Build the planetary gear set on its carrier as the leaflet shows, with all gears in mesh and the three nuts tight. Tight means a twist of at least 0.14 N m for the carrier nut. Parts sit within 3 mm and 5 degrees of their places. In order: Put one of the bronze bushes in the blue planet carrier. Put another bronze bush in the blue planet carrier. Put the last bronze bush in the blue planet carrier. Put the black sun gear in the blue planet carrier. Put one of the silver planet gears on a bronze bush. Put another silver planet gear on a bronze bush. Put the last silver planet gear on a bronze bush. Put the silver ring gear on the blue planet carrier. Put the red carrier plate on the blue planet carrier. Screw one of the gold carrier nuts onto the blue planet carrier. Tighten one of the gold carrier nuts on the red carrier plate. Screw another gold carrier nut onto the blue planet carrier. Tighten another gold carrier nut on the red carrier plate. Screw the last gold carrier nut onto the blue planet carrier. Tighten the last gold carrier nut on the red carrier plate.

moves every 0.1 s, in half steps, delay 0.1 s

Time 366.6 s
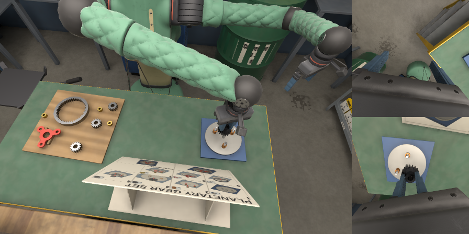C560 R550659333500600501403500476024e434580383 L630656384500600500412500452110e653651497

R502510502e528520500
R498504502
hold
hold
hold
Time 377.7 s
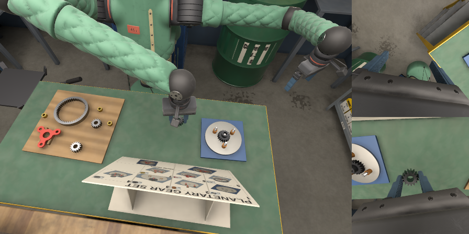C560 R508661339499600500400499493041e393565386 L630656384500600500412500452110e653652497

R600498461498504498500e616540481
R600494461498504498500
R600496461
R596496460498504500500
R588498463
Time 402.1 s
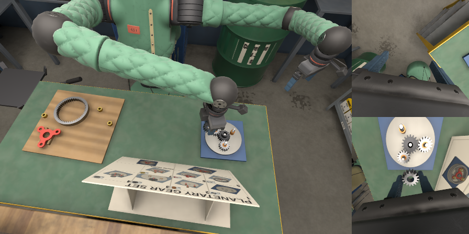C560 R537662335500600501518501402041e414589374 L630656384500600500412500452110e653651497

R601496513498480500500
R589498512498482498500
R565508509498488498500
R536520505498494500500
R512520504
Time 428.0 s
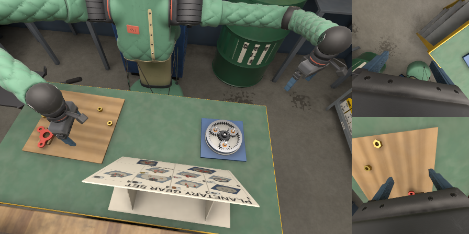C560 R406667330500600500496500400093e309593406 L630656384500600500412500452110e653652497

R385504499500510500500e445524547
R389504499500510500500e452526544
R395502500500510500500e458524541
R413508501500508500500e470522530
R439514500500506502500
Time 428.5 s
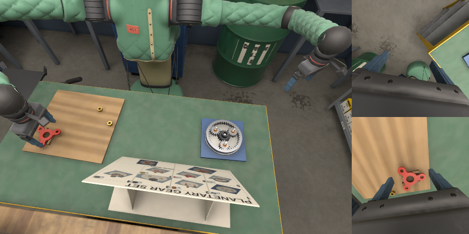C560 R378669329500600500487500401093e293599421 L630656384500600500412500452110e653652497

R464518501500504502500
R484516502
R496510501
hold
hold
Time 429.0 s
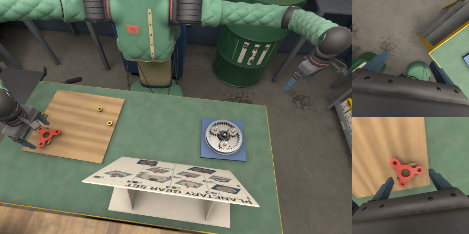C560 R371673329500600500485500401093e289603425 L630656384500600500412500452110e653652497

R497498504
hold
hold
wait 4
R498506502
R500516500
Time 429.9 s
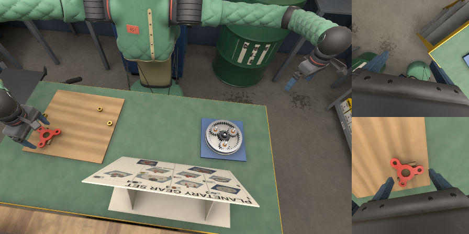C560 R371673329500600500485500401093e289603425 L630656384500600500412500452110e653652497

R500524500500500498500
R500528500
R498522502
R498514502
hold
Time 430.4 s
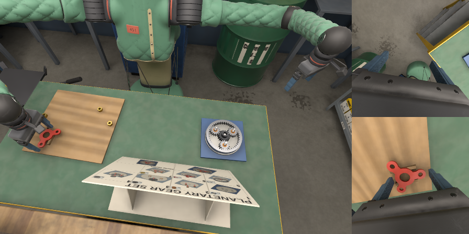C560 R371679329500600500485500401093e289605424 L630656384500600500412500452110e653652497

hold
R500498502500500500460
R498498502500500500460
R498498502500500500460
R498498502500500500490
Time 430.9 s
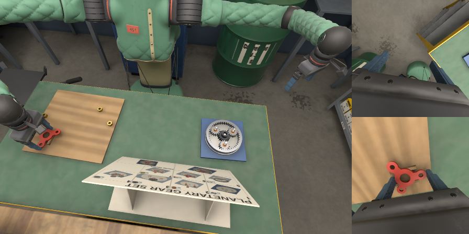C560 R371680329500600500485500401080e289606423 L630656384500600500412500452110e653652497

R497498504500500500490
R497498504500500500490
hold
R500498502
hold
hold
R498498502
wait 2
R498486502
R498472502e509486495
R500448502e510476497
R502428502e510474497
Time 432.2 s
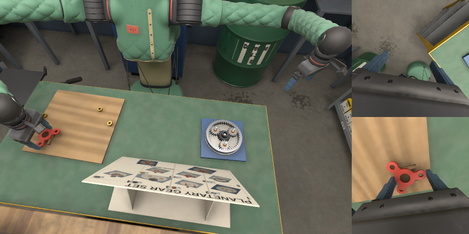C560 R371678329500600500485500401080e289605424 L630656384500600500412500452110e653652497

R514424502e515476490
R532438502e525474479
R560464502e537476463
R585484501500498500500e549474448
R601496501e559476439
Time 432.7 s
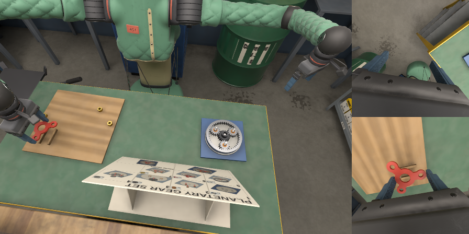C560 R379662329500600500485500401080e293597422 L630656384500600500412500452110e653652498

R607496502e565478436
R609498502500498498500e567482436
R609496502e571484435
R607496502e575482437
R611496503e581484436
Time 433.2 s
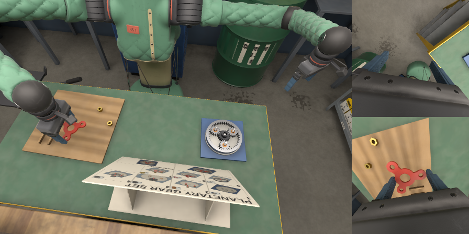C560 R407662329500600500486500401080e309591408 L630656384500600500412500452110e653652497

R613496503500498500500e587484437
R609498500e587488441
R609496500e588490443
R609496502500498498500e590492445
R609496502e594494448
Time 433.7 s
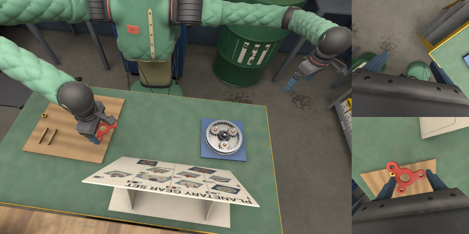C560 R436663329500600501487501401080e329586394 L630656384500600500412500452110e653652497

R609496502e597498450
R609496502498498500500e601500453
R611496503e603502455
R611496501e604504459
R609498502e606506464
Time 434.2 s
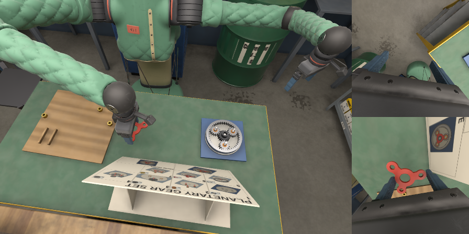C560 R466662329500600500489500401080e353584383 L630656384500600500412500452110e653652497

R607496502500498498500e607508466
R607494502
R609496502
R611498503498498500500
R609496500e615516483
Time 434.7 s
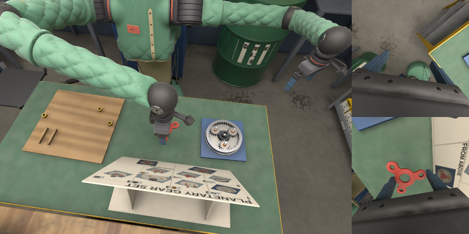C560 R496662329500600501490501401080e379584376 L630656384500600500412500452110e653651497

R611494501e621516488
R611496503500498500500e620524490
R607496502e618530494
R609496502e621532498
R605496502498498498500e619534502
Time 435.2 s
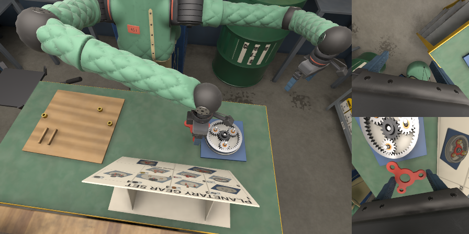C560 R525662329499600501491501400080e408587374 L630656384500600500412500452110e653651497

R600496503e616534507
R587500501
R560508502
R534518501
R512520500
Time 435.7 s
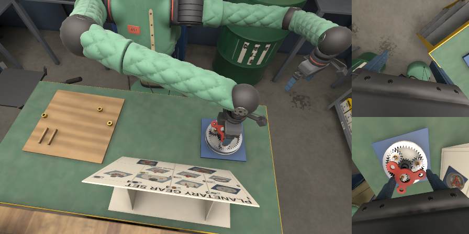C560 R549664329500600501492501400080e431593376 L630656384500600500412500452110e653651497

R502514502
R496504501
hold
R497496504
hold
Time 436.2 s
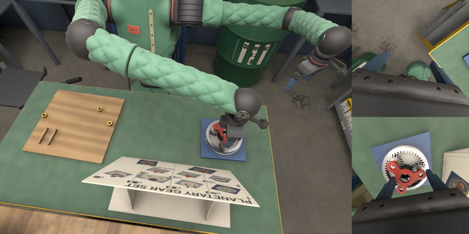C560 R551667329500600500492500400080e433595376 L630656384500600500412500452110e653651497

hold
hold
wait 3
R498502502
R500508502
R500512502
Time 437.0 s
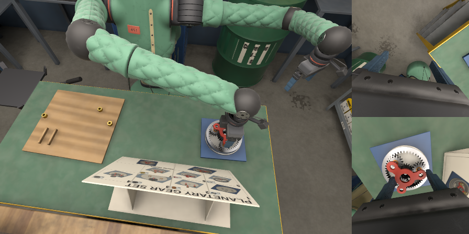C560 R551668329500600500492500400080e433595376 L630656384500600500412500452110e653651497

R498512502
R498516502
R498522502
R498518502
R498510502
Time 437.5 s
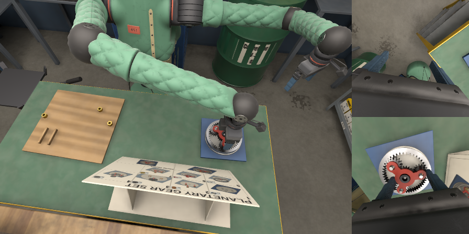C560 R552674329500600500492500400080e433598375 L630656384500600500412500452110e653651497

R498502502
hold
hold
R496498501500500500510
hold
hold
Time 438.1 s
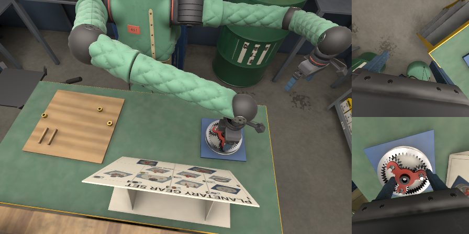C560 R552675329500600500492500400088e434599374 L630656384500600500412500452110e653651497

hold
R499490504
R499480504
R496462503
R492442503500498500500
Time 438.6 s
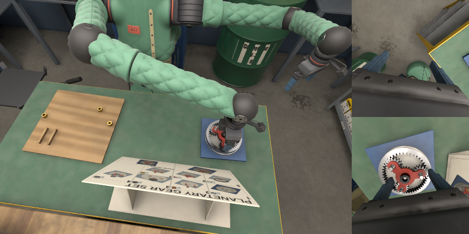C560 R552673329500600500492500400090e433598375 L630656384500600500412500452110e653651497

R479436505500496500460
R460450509500492500460
R436472512500486500460e452484494
R411492514500480500460e429488488
R395500518500476500472e411494486
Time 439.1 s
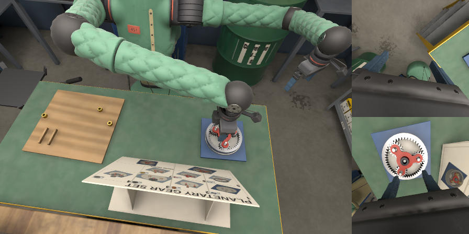C560 R542662331500600500500500400049e425591375 L630656384500600500412500452110e653651497

R388506519500474500500e405502487
R390504520500474500500e406502492
R392504520502474500500
R390504520502474500500
R386506519502474500500
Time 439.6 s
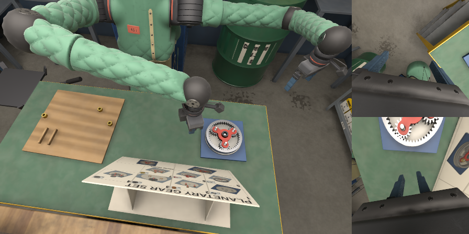C560 R513663335501600500524500403032e396587373 L630656384500600500412500452110e653651497

R386506519500474502500e404510505
R388506519500474502500e410508510
R392504520502474500500e409512514
R390504520502474500500
R390504520500474500500
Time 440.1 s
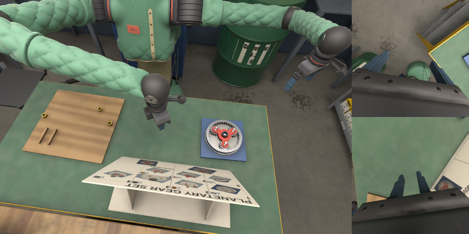C560 R484666340501600500546500411032e367588376 L630656384500600500412500452110e653652497

R390506520500476502500
R390506520502476502500e412518527
R388504519502474500500e411518532
R391504518500474500500e412522537
R390506520500474500500e412526541
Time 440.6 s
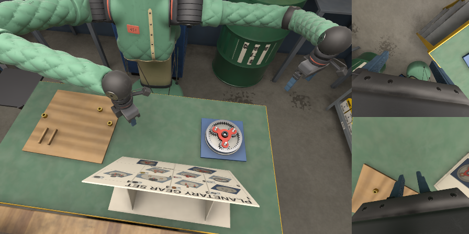C560 R455668344500600500566500425032e339592385 L630656384500600500412500452110e653651497

R401506517500476500500
R413508515500480502500
R438518512502486502500
R465528507
R485530504500496500500
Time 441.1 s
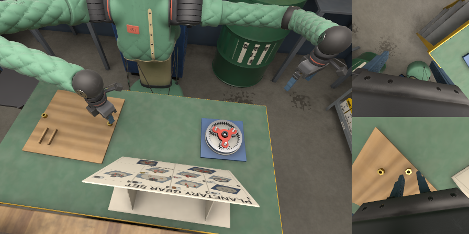C560 R434671347500600500578500437032e318599395 L630656384500600500412500452110e653652497

R494524503
R496512503500500500500e507502493
Re509498493
hold
hold
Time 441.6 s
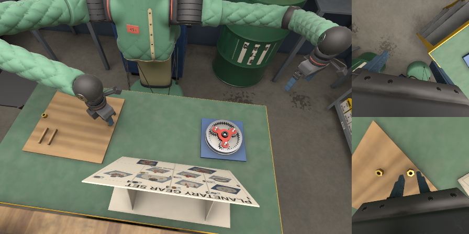C560 R432676348500600500579500438032e317601396 L630656384500600500412500452110e653651497

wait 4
R500504502
R500512502
R500520502
R500522502
R498518502
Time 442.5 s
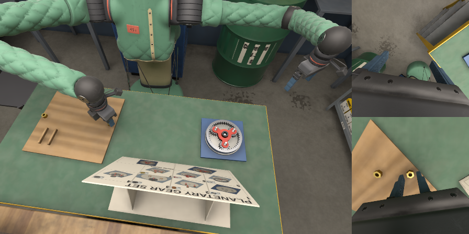C560 R433679348500600500579500438032e317602395 L630656384500600500412500452110e653651497

R498512502
hold
hold
R498498502500500500468
hold
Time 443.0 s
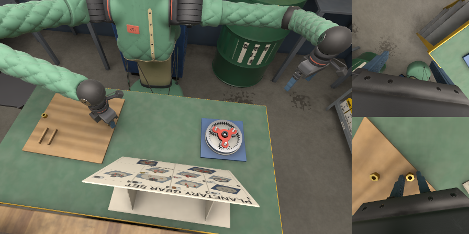C560 R433682348500600500579500438032e317604394 L630656384500600500412500452110e653651497

hold
hold
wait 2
R500484502
R500470502
R498446502e507474505
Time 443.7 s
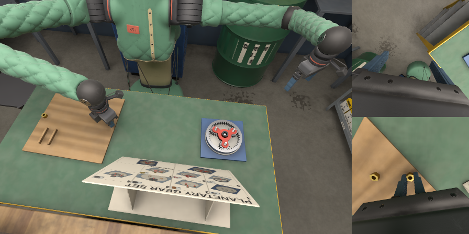C560 R433681348500600501579500438018e317604394 L630656384500600500412500452110e653651497

R500426502
R508418501498498500500
R520428499500494500500
R546452490500484500500
R573474483500476500500e573488453
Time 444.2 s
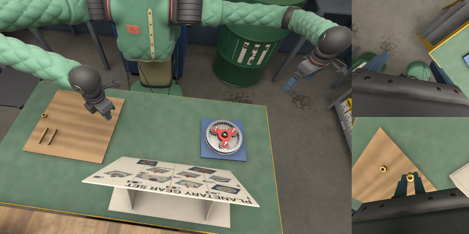C560 R435665347500600500580500440018e319596396 L630656384500600500412500452110e653652497

R595492480500472500500e593494442
R606496480500468500500e601500439
R610498478500466500500e605506439
R610496478498466498500e606510444
R608496478498466498500e608514448
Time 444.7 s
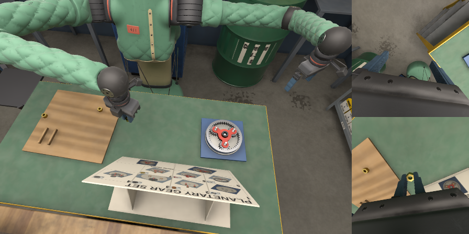C560 R460662342499600501593501462018e341594384 L630656384500600500412500452110e653652497

R610498478498464498500e611514452
R610498478498464500500
R608498478498466500500
R610498478500466500500
R610496478500466498500e623522470
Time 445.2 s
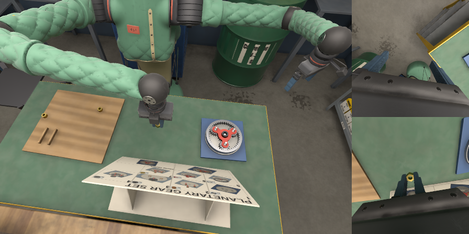C560 R489662336499600500600501493018e368597373 L630656384500600500412500452110e653651497

R608496478498466498500
R610496478498466498500
R608498478498466500500
R610496478498466500500
R608496478498466500500e631526501
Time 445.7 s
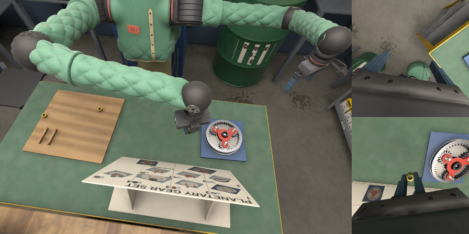C560 R518662330500600501597500525018e397602368 L630656384500600500412500452110e653651497

R608496478498466500500e634526508
R600496479498470498500e630528511
R585500481498474498500
R560510488498480500500
R533520492498488500500
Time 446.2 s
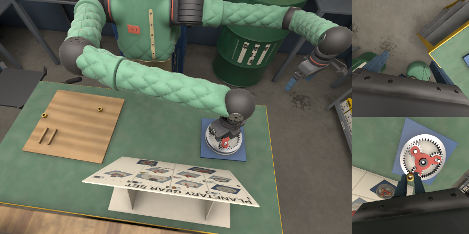C560 R546662324500600501586500551018e427607370 L630656384500600500412500452110e653651497

R512520498
R502514500
R498506502
hold
hold
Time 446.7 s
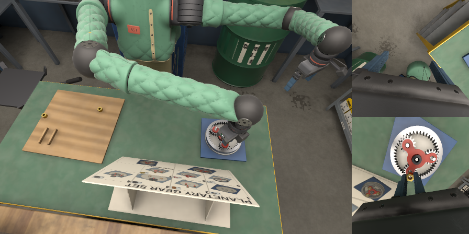C560 R551667323500600500583500556018e433610371 L630656384500600500412500452110e653651497

hold
hold
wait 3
R498504502500498500500
R496512501
R496516501
